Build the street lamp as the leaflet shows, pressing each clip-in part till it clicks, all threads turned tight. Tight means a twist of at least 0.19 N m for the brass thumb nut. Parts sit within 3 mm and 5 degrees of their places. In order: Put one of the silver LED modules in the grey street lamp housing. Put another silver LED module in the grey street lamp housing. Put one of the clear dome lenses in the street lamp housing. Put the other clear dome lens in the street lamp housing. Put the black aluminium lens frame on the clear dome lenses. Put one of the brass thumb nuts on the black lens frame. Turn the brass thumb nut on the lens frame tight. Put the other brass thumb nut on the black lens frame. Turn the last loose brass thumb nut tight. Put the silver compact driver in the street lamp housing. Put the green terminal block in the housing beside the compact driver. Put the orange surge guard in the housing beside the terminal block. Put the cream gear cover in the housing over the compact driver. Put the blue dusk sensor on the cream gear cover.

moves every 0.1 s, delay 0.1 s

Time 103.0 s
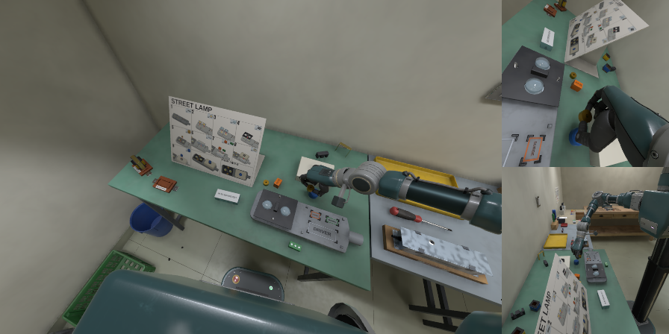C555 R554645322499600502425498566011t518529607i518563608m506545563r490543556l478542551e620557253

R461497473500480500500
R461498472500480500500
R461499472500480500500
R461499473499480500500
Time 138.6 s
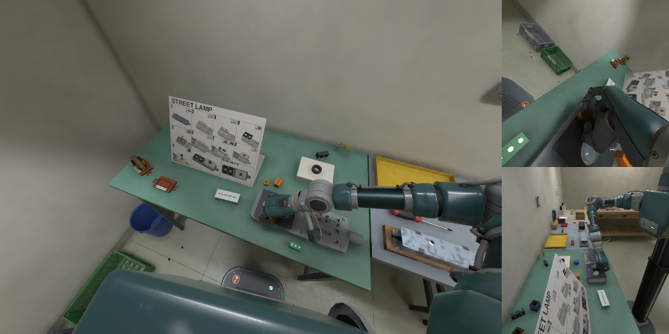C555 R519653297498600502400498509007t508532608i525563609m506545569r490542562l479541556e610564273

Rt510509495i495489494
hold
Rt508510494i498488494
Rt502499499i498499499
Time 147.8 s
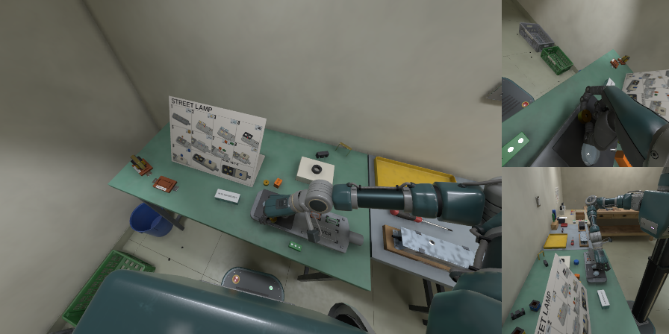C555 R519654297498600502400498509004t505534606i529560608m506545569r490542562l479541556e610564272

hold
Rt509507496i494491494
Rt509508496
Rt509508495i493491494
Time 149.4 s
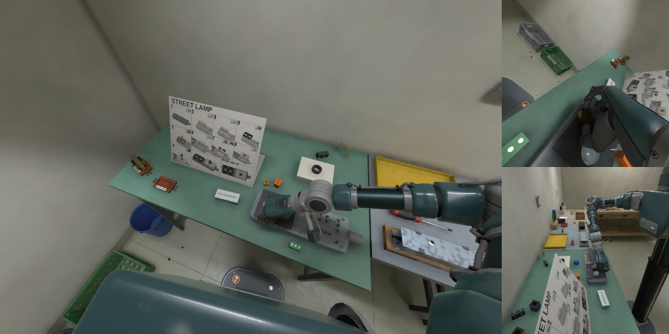C555 R519654297498600502400498509013t508528607i527566608m506545569r490542562l479541556e610564272

Rt501508499i498492498
Rt507512498i493489496
Rt508512497i493489495
Rt509508498i495491496
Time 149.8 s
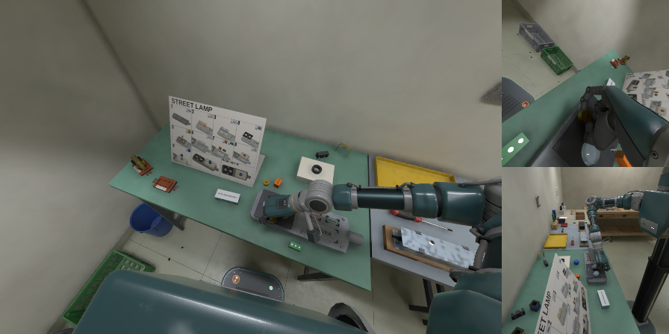C555 R519654297498600502400498509004t505534607i529560609m506545569r490542562l479541556e610564273

Rt509507497i494491495
Rt510507496i494491494
Ri494490494
Rt509509495i495490494
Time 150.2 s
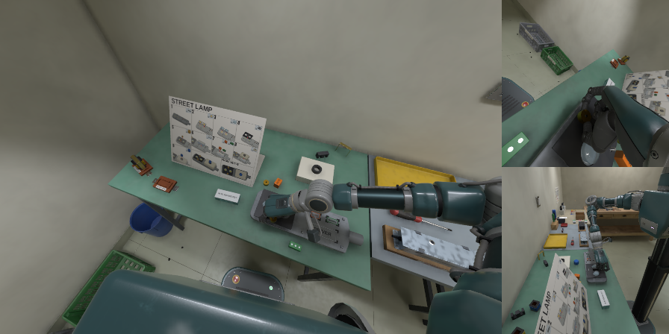C555 R519653297498600502400498509007t509532608i526562610m506545569r490542562l479541556e610564273

Rt509509495i495490494
Ri495489493
R498501499t507510495i497489494
hold
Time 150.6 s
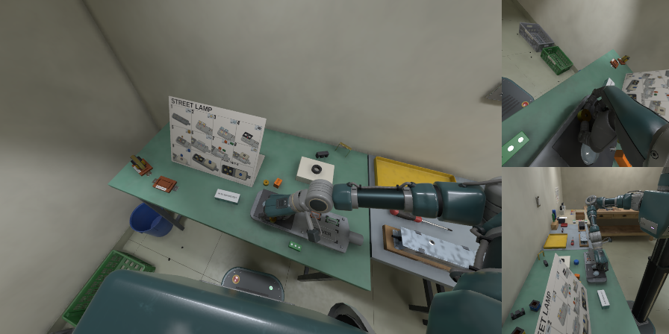C555 R519654297498600502400498509009t515531607i519564610m506545569r490542562l479541556e610564272

Rt501498499i499501499
Rt501496499i500504499
Rt499497499i501504499
Rt495499500i505502500
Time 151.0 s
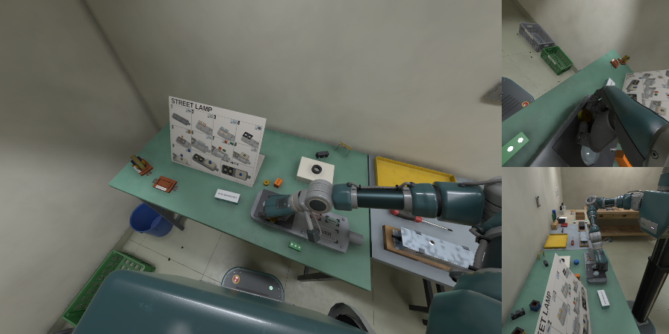C555 R519654297498600502400498509014t517527606i518566608m506545569r490542562l479541556e610564273

Rt490501500i510499500
Rt487503500i511496500
Rt491504500i508495500
Rt498507500i501493499
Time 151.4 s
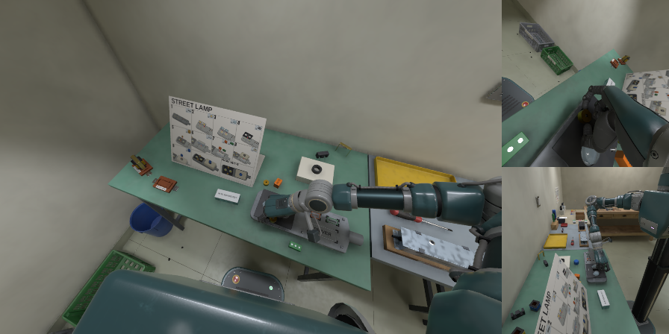C555 R519654297498600502400498509012t505528606i529565608m506545569r490542562l479541556e610564273

Rt505510498i495490497
Rt508512497i493488495
Rt508508498i494490496
Rt509507497
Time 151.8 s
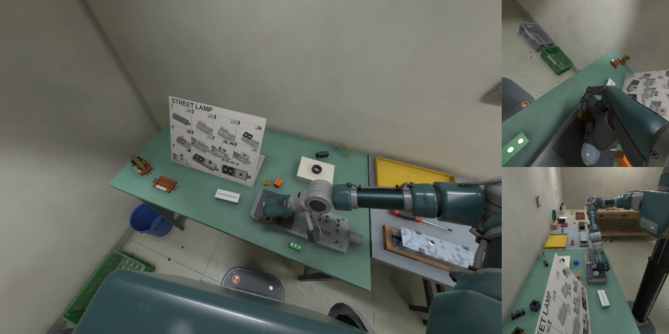C555 R519654297498600502400498509004t505534607i528561609m506545569r490542562l479541556e610564273

Rt509507496
Rt509508496i494490494
Rt509508496
Rt509509495i494490494
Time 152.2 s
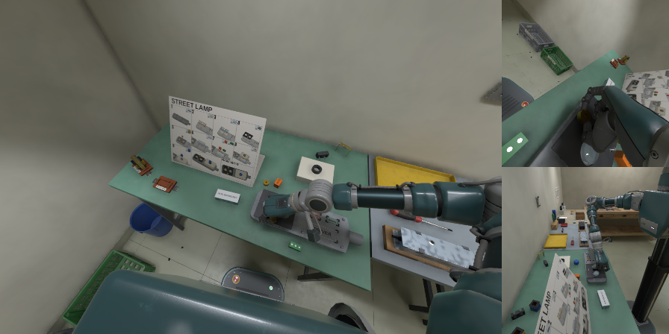C555 R519653298498600502400498509007t509532607i526562610m506545569r490542562l479541556e610564273

Rt509509495
Ri496489493
Rt507510495i498489494
Rt502498499i497500499
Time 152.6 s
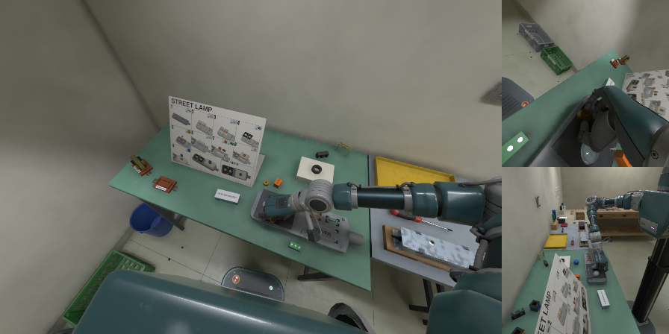C555 R519654298498600502400498509009t516530607i519564609m506545569r490542562l479541556e610564272

Rt501497499i500504499
Rt500497499
Rt497498500i504503500
Rt491500500i508500500
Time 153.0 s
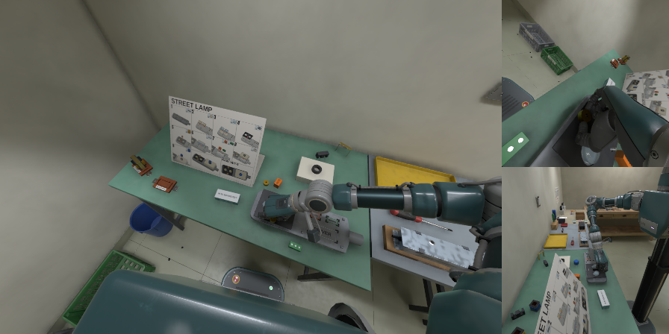C555 R519654297498600502400498509014t517527606i518567608m506545569r490542562l479541556e610564273

Rt487502500i511497500
Rt489503500i510495500
Rt495505500i504493499
Rt503509499i498491498
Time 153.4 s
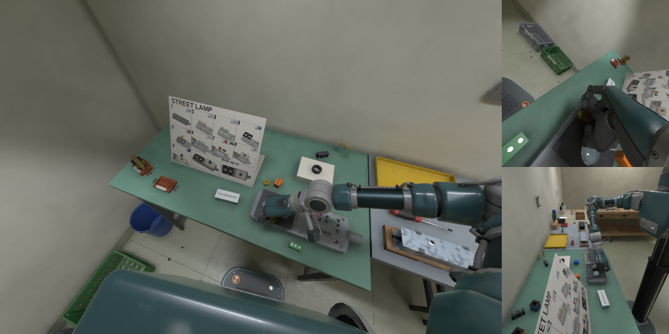C555 R519654297498600502400498509012t505528606i529565609m506545569r490542562l479541556e610564273

Rt507513497i493488495
Rt509509498
R499500499
Rt509507497i494491495
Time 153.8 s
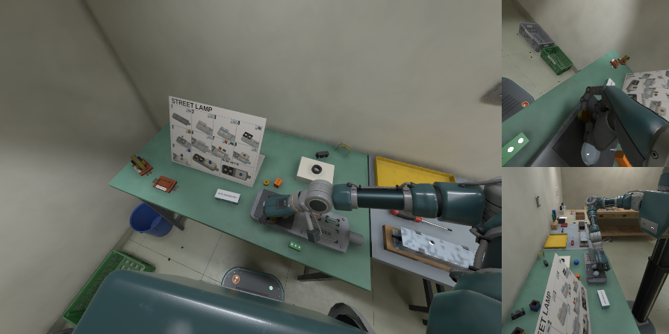C555 R519654298498600502400498509004t506534607i529561609m506545569r490542562l479541556e610564273

Rt509507496
Rt509508495i493491494
Rt509508495
Rt509509495i494490494
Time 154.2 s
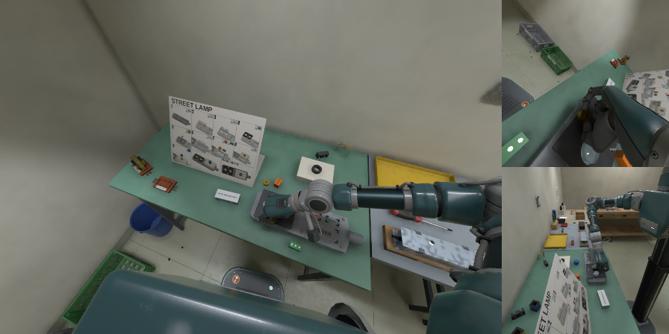C555 R519654297498600502400498509007t510532607i525563609m506545569r490542562l479541556e610564273

Rt508509495
Rt507509495
Rt502498499i498499499
Rt502497499i499502499
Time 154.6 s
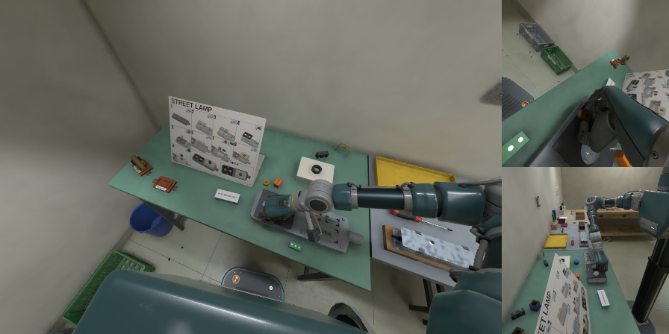C555 R519654298498600502400498509010t516530607i519564609m506545569r490542562l479541556e610564272

Rt501497499i499504499
Rt499498500i502503500
Rt493499500i506501500
Rt489501500i511498500
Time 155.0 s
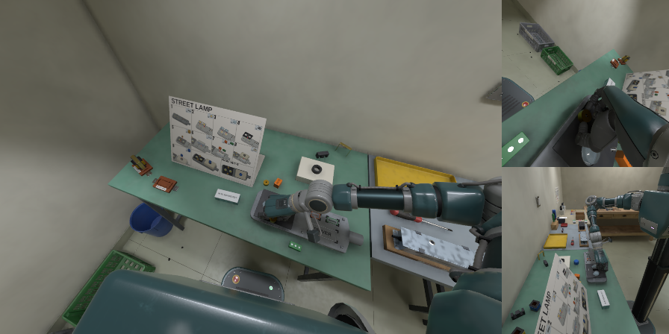C555 R519654297498600502400498509015t516527606i519568608m506545569r490542562l479541556e610564273

Rt487503500i511496500
Rt492505500i507495500
Rt499508499i500492498
Rt507511498i495489496
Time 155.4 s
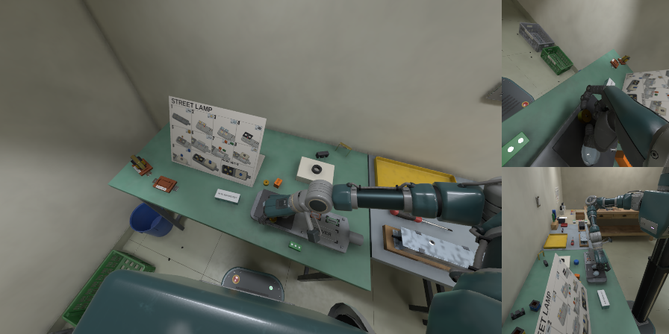C555 R519654297498600502400498509009t503530607i531563608m506545569r490542562l479541556e610564272

Rt509512497i493488495
Rt509507498i494491496
hold
Rt509507496
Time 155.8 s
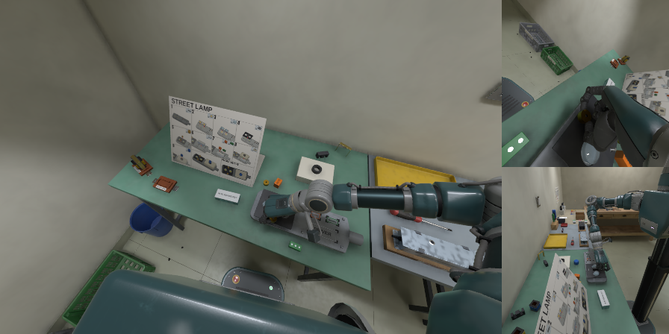C555 R519654297498600502400498509004t507534607i528561609m506545569r490542562l479541556e610564273

Rt509508496i494491494
Rt509508495i493491494
Rt510508495
Rt509509495i495489494
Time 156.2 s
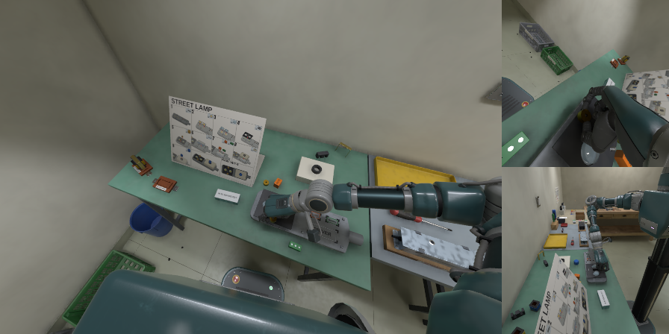C555 R519654297498600502400498509008t511532607i523564610m506545569r490542562l479541556e610564272

Rt508509495i497488494
hold
Rt502498499i499501499
Rt500497499i500504499
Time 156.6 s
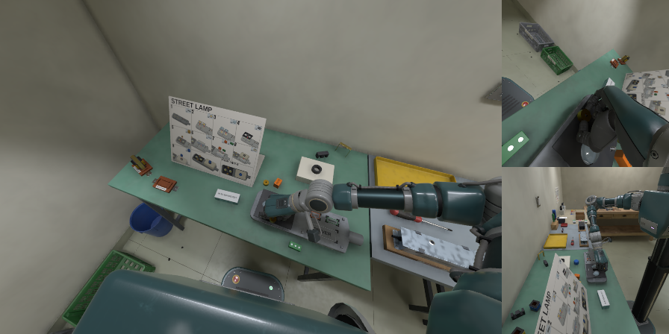C555 R519654298498600502400498509010t517530607i517564609m506545569r490542562l479541556e610564272

Rt499497500i501504500
Rt495498500i504502500
R498500499t491500500i509499500
Rt488502500i512496500
